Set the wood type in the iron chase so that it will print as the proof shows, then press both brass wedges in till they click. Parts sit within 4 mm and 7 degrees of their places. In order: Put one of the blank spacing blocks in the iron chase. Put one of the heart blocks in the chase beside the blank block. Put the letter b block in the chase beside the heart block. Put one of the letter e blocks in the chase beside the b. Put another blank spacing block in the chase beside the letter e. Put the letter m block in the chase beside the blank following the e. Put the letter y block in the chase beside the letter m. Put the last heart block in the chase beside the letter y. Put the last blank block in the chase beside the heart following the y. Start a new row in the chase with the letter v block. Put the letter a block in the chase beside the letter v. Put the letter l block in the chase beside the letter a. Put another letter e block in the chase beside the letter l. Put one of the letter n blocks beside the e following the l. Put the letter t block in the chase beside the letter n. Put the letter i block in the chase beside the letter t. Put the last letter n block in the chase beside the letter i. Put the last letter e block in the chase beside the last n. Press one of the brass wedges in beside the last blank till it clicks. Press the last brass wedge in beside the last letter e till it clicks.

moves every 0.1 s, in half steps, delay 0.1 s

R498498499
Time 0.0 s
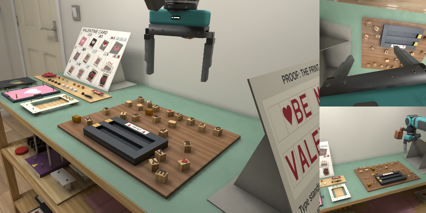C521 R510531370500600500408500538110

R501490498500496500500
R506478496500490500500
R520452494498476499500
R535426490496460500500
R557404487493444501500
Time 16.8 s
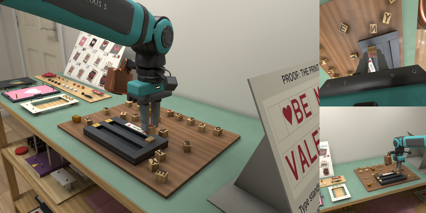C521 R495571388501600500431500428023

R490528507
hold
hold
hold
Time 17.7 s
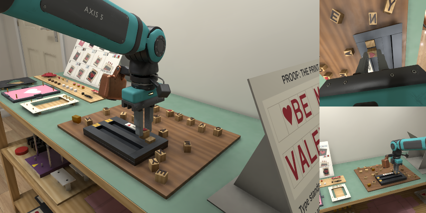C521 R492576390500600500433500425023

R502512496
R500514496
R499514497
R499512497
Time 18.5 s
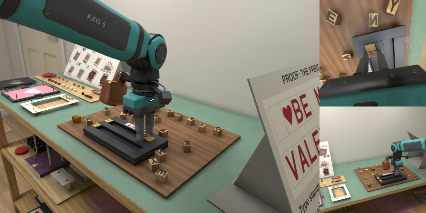C521 R493580390500600500434500425023

hold
hold
R501498498500500500510
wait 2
R498498499
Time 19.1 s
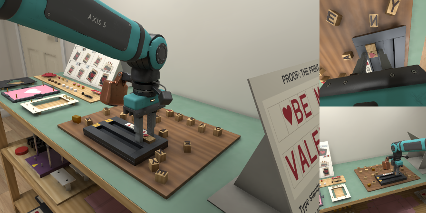C521 R493580390500600500434500425033

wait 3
R498482499
R497466501500502500500
R497450516500510500500
R495444540500524500500
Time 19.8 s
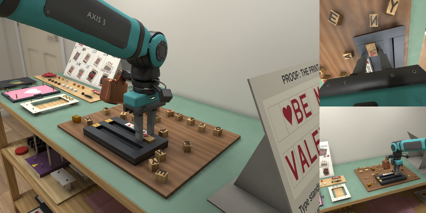C521 R493577390500600500434500425033

R489452581500546500500
R486462621500568500500
R482476648500584500500
R481488661500592500500
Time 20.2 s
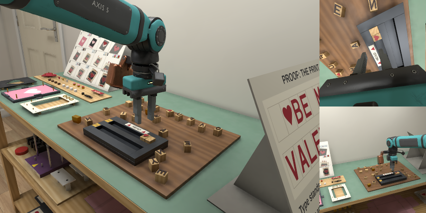C521 R492570402500600500418500443033

R479494664501594498500
R479496666501594498500
R480498669503596499500
R480498669503596499500
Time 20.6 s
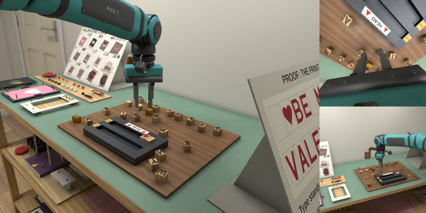C521 R489569426500600499401500488033

R480498667503596499500
R480500667502596501500
R480504667502596501500
R480512663502592501500
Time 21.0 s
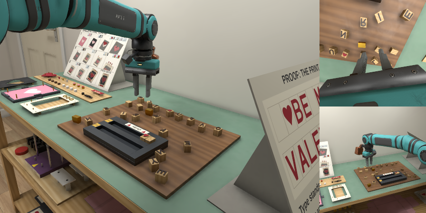C521 R487569452500600500407500537033

R484530636501576498500
R487546600501558498500
R493542558
R496526527502518501500
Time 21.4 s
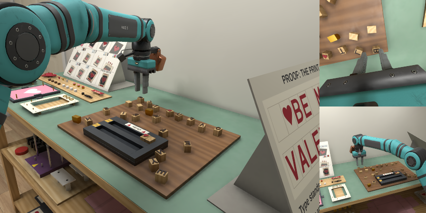C521 R484574472500600499428501570033

hold
hold
hold
hold
R501512498
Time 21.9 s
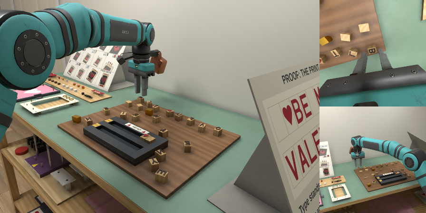C521 R484577474500600500432500573033

R501524498
R502532496
R501528498
R499518497
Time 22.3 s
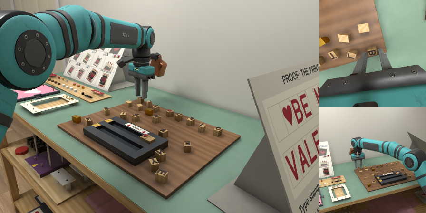C521 R484580474500600500432500573033

hold
R499502497
R499498497500500500467
hold
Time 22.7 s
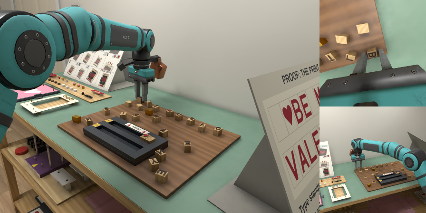C521 R484582474500600500432500573033

hold
hold
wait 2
R501472498
R500448496500498500500
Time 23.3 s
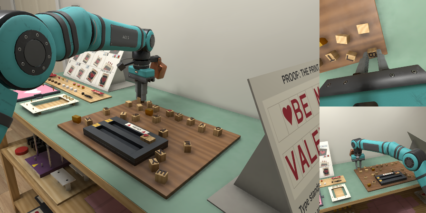C521 R484582474500600500432500573023

R502426481500490500500
R501420459500476500500
R505428418500454500500
R508444383500432500500
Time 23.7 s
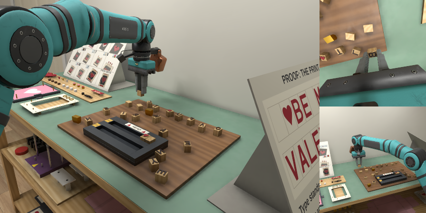C521 R484573471500600500428500569023

R509462357500416500500
R511478342500410500500
R508490339500406500500
R509496337500406500500
